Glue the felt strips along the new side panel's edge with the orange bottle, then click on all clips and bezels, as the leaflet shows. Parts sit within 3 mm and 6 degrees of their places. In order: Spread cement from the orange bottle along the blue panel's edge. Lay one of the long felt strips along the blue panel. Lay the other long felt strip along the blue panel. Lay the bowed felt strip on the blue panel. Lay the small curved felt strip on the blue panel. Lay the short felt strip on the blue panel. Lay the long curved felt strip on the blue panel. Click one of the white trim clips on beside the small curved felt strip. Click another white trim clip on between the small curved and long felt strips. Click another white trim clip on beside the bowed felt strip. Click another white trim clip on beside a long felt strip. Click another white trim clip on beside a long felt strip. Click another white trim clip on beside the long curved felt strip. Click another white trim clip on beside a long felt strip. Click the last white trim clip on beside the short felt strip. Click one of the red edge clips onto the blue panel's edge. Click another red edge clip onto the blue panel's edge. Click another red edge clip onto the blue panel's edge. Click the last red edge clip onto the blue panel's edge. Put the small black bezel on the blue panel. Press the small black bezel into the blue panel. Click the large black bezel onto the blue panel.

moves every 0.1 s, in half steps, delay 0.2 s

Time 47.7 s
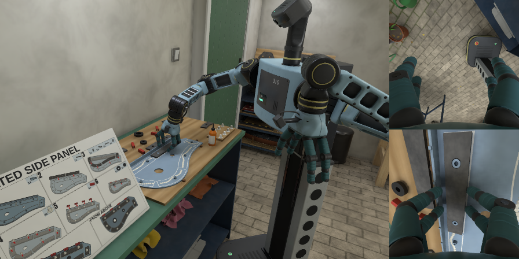C523 R474644549475596513585528456038t519474631i519528631m481528631r481473632e523584609 L569579399500600500471500596111t519566631i519434631m481434631r481566631e637558394

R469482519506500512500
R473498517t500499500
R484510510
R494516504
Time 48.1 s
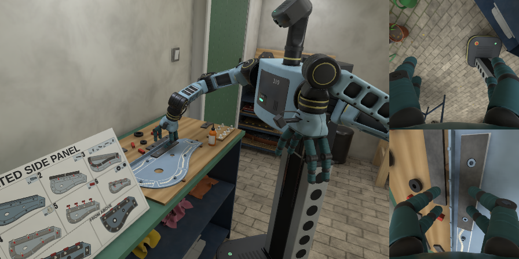C523 R470640551468593516583536458041t519472631i519529631m481529631r481471632e523582610 L569579399500600500471500596111t519566631i519434631m481434631r481566631e637558394

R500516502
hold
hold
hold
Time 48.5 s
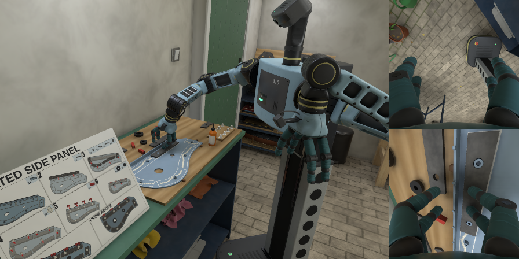C523 R468642552467593517583537458041t519471631i519529631m481528631r481471632e523583609 L569579399500600500471500596111t519566631i519434631m481434631r481566631e637558394

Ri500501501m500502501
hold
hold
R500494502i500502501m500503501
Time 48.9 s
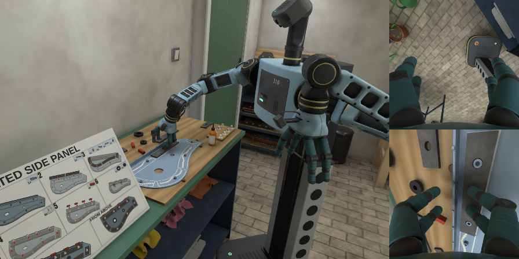C523 R468642552468593517583537458040t519471631i519528631m481528631r481471632e523583609 L569579398500600500471500596111t519566631i519434631m481434631r481566631e637558394

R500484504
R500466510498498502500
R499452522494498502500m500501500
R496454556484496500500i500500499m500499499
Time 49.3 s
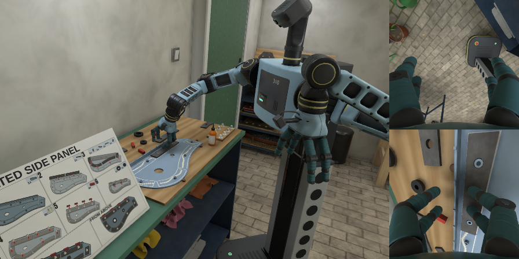C523 R468641552467593517583537458042t519471631i519529632m481530632r481471632e523583609 L569579398500600500471500596111t519566631i519434631m481434631r481566631e637558394

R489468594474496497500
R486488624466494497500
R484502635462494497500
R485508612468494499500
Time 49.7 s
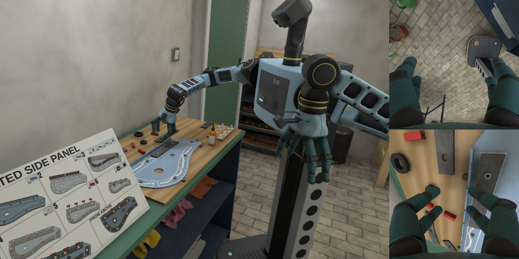C523 R467634562468594506584532456042t519471631i519530631m481529631r481471632e528576618 L569579398500600500471500596111t519566631i519434631m481434631r481566631e637558394

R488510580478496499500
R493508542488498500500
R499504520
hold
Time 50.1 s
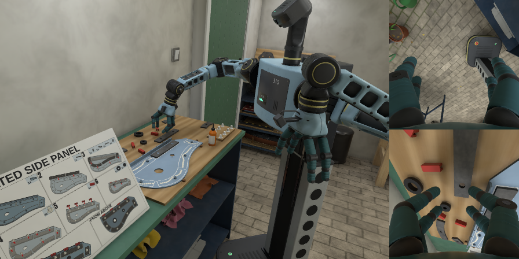C523 R464636580469594488586523454042t519471631i519530631m481529631r481471632e541564629 L569579399500600500471500596111t519566631i519434631m481434631r481566631e637558394

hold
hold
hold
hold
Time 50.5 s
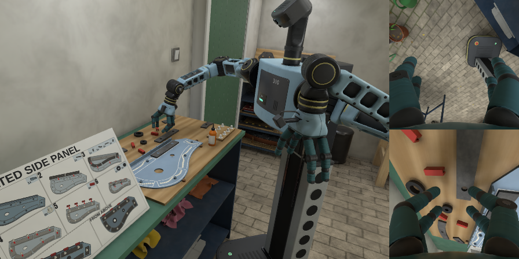C523 R464636582469594487586522454042t519471631i519530631m481529631r481471632e542563630 L569579399500600500471500596111t519566631i519434631m481434631r481566631e637558394

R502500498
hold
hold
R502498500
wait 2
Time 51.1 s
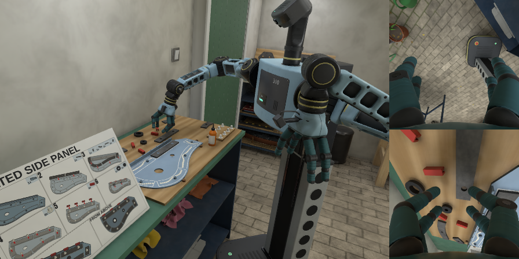C523 R464636581469594487586522454042t519471631i519530631m481529631r481471632e542563630 L569579399500600500471500596111t519566631i519434631m481434631r481566631e637558394

R517504522507502482500t500497500i500502500m500503500r500497499
R531508543513502464500
R542516559519504451500
R542522559519504451500r500499500
R531518541513502466500
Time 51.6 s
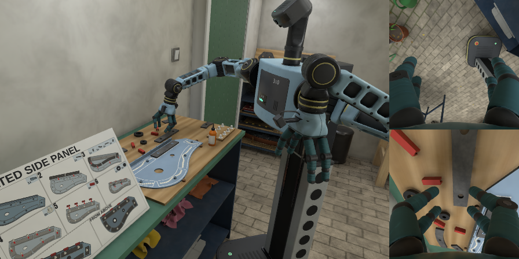C523 R467637586481598492588513454045t519469631i519531631m481531631r481469631e541564629 L569579399500600500471500596111t519566631i519434631m481434631r481566631e637558394

R517510522507500482500
hold
R504500500502500498500
hold
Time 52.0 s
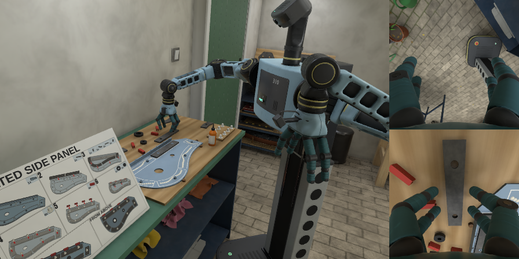C523 R472640593500600499589500454046t519468631i519531631m481531631r481468631e539566628 L569579399500600500471500596111t519566631i519434631m481434631r481566631e637558394

R502500500
R502512500
R502528502
R502540500
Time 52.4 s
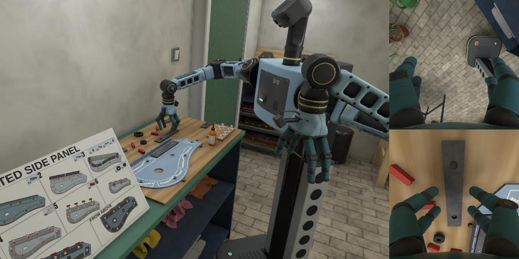C523 R472640592500600500589500454046t519468631i519531631m481531631r481468631e538567627 L569579399500600500471500596111t519566631i519434631m481434631r481566631e637558394

R502542502
R502530500
R502516500t500505500i500496500m500495500r500505500
R502506500
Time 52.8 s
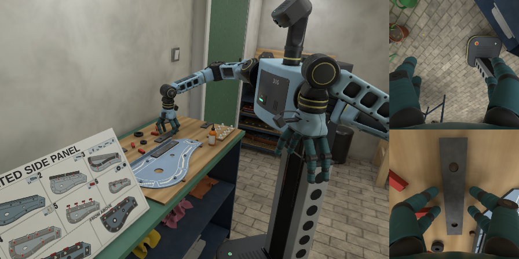C523 R472647593500600500589499454046t519468631i519531631m481531631r481468631e537569626 L569579399500600500471500596111t519566631i519434631m481434631r481566631e637558394

Ri500496500r500505500
Rt500505500i500496500m500495500r500505500
Ri500496500r500505500
Rt500505500i500496500m500496500
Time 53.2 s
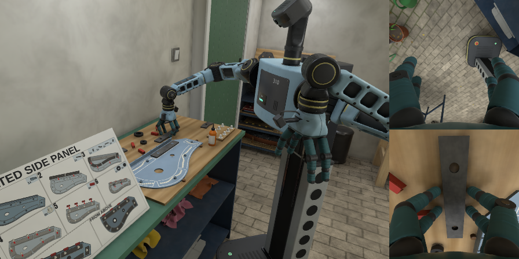C523 R472648593500600500589500453039t519472631i519528631m481527631r481471631e537570626 L569579399500600500471500596111t519566631i519434631m481434631r481566631e637558394

Rt500505500i500496500m500496500r500505500
Rt499500500i500501500m500496500r500505500
R504502500t500501500i500499500m500499500r500501500
Rt500504499i500494499m500495499r500506499
Rt500508498i500489497m500490497r500512497
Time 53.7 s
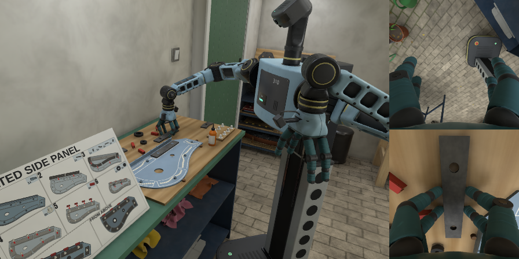C523 R472648593500600500589500453034t518475631i519525631m481524631r481474631e537570626 L569579399500600500471500596111t519566631i519434631m481434631r481566631e637558394

R504496500t500509498i500488497m500489497r500513497
R504486500r500513496
R502464496500496500500r500512497
R498444488502486500500m500489497r500511497
R491440456504456502500t500507498
R482448423504424504500
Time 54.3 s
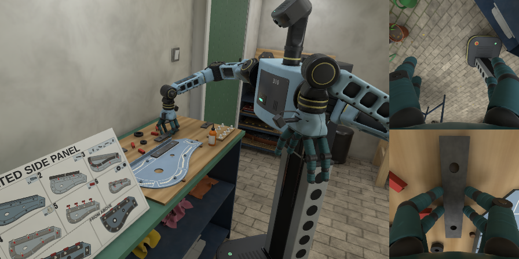C523 R473646592500600500589500454030t519476631i519523631m481523631r481476631e538569627 L569579399500600500471500596111t519566631i519434631m481434631r481566631e637558394

R477462399506402506500e453526463
R475474393508394506500e447528456
R475480393510392506500
R477486393510394506500
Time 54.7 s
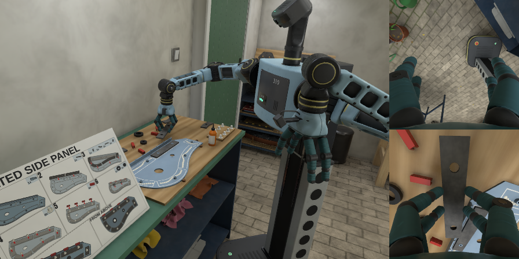C523 R470637581498600502599503490030t519476631i519524631m481523631r481476631e533571624 L569579399500600500471500596111t519566631i519434631m481434631r481566631e637558394

R477488395510394506500
R477492395512396504500
R475494395514394504500
R475496393516394502500
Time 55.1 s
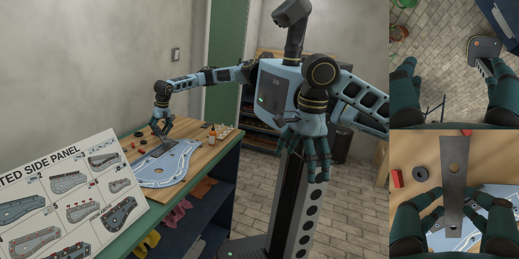C523 R465634562492600505585504553030t519476631i519524631m481523631r481476631e523576614 L569579399500600500471500596111t519566631i519434631m481434631r481566631e637558394

R475496391518392501500
R477498391518392501500
R477500393518394501500
R477502397520396499500
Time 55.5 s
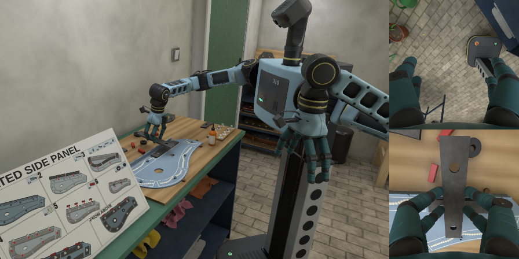C523 R460633544488599508535497594030t519477631i519524631m481523631r481476631e514578600 L569579399500600500471500596111t519566631i519434631m481434631r481566631e637558394

R477504395522396499500
R475508393524394499500
R475514393524394499500
R477518397524398497500
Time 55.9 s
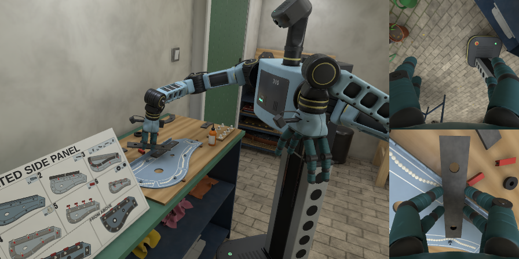C523 R456634525483598511472484595030t519477631i519524631m481523631r481476631e507578583 L569579399500600500471500596111t519566631i519434631m481434631r481566631e637558394

R481522417520418497500
R486522442514440498500
R493516470506468500500
R498508490502486502500
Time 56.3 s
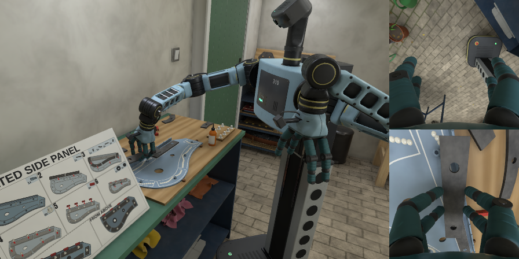C523 R451637506477596514423474558030t519477631i519524631m481523631r481476631e505575563 L569579398500600500471500596111t519566631i519434631m481434631r481566631e637558394

hold
hold
R502500502498500500500
R502502502
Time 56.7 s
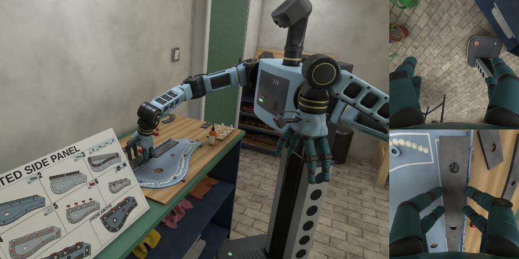C523 R450639502475596514415472545030t519477631i519524631m481523631r481476631e505575558 L569579398500600500471500596111t519566631i519434631m481434631r481566631e637558394

R502516504498498500500
R502528504498496498500
R502532504
R502526502500496500500
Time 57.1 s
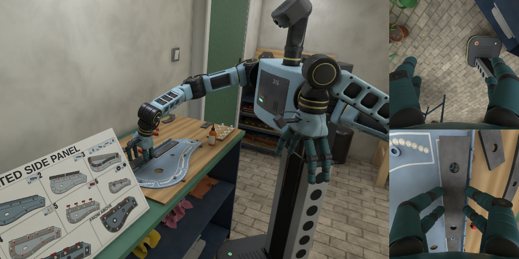C523 R450640502475596513415472545030t519477631i519524631m481523631r481476631e505576559 L569579398500600500471500596111t519566631i519434631m481434631r481566631e637558394

R500518502
R498510504
hold
R498502506
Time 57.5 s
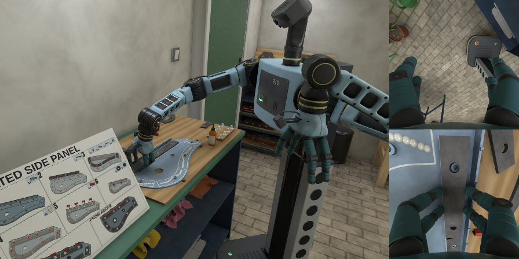C523 R450645502475596512414473543030t519477631i519524631m481523631r481476631e506578558 L569579398500600500471500596111t519566631i519434631m481434631r481566631e637558394

R498504504
R498506504t500505499i500492498m500491497r500508498
R500504504t500502499i500497499m500497499r500503499
R500502504t500499500i500501500m500501500r500499500
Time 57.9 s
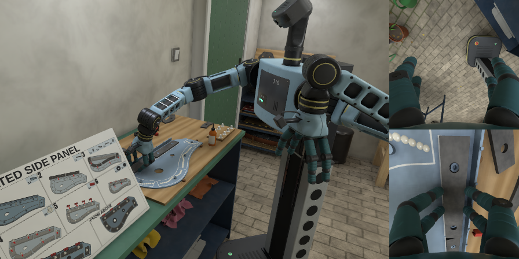C523 R450645502476596512414473543030t519477631i519524631m481523631r481476631e506578558 L569579398500600500471500596111t519566631i519434631m481434631r481566631e637558394

R500498504t500496500i500503500m500503500r500496500
R498492504502500504500t500495501i500503500m500503500r500495501
R496480506504500508500
R490468508506500512500t500497500i500502500m500502500r500498500
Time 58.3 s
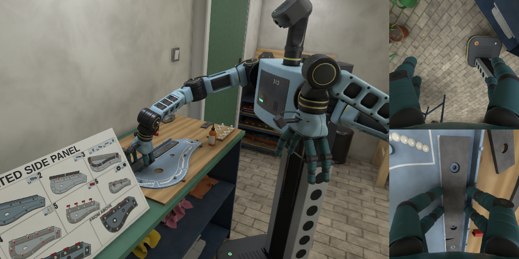C523 R450645502476596512414473543035t519475631i519526631m481525631r481475630e506578558 L569579398500600500471500596111t519566631i519434631m481434631r481566631e637558394

R478470515506500512500m500503500r500499500
R469480519506500512500
R473498517i500501500
R484510510
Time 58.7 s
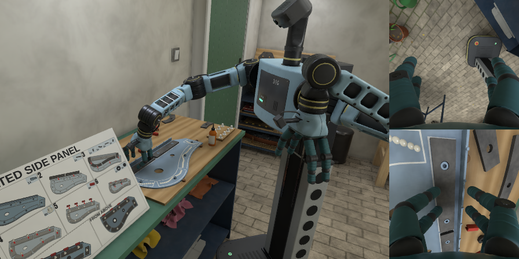C523 R447641504470594515416466542040t519471631i519528631m481528631r481472631e506576559 L569579398500600500471500596111t519566631i519434631m481434631r481566631e637558394

R496516506500500502500
R500514504
hold
hold
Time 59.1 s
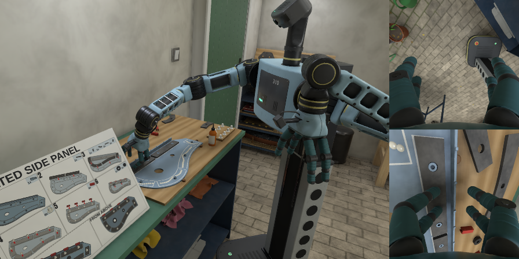C523 R444642505467593517417463542041t519471631i519529631m481529631r481472631e506576558 L569579398500600500471500596111t519566631i519434631m481434631r481566631e637558394

R500506504t500499501r500498501
Rt500498501
hold
R498504504t500497501r500497501
R498494504
R500482504t500497501r500496501
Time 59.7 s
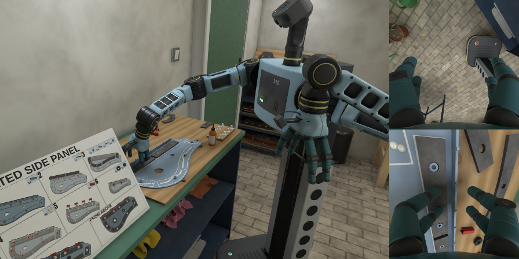C523 R444642505467593516417463542040t519473631i519529631m481529631r481473631e506576558 L569579398500600500471500596111t519566631i519434631m481434631r481566631e637558394

R502464510500504502500t500497501
R507452524496512502500t500497500i500503500m500503500r500497500
R514458558488528502500t500499499r500499499
R519474595480546501500
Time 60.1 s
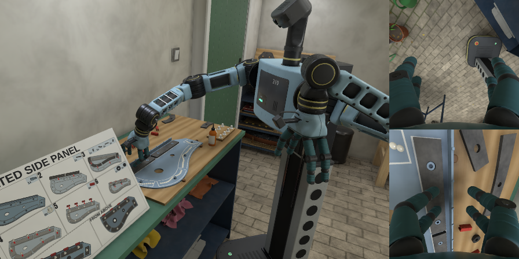C523 R444639506467593517418463543043t519469632i519529631m481529631r481469632e505575559 L568579398501600500471500596111t519566631i519434631m481434631r481566631e637558394

R524488631474564501500
R529494653472574501500
R531498661472580501500
R533498663472582501500
